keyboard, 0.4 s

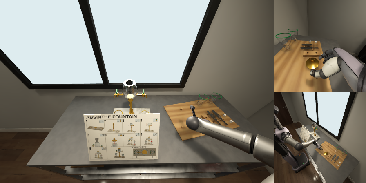R 426 562 347, 20 74 64, 96 -2 -29, 28, tips 13 11 105, 13 67 105, 5 37 63, -8 34 56. Base. Head 0 41. Camera 688, 0 65 76, 100 0 0

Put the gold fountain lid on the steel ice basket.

> d37 f23 s7 i1 e8 middle 0 0 -1
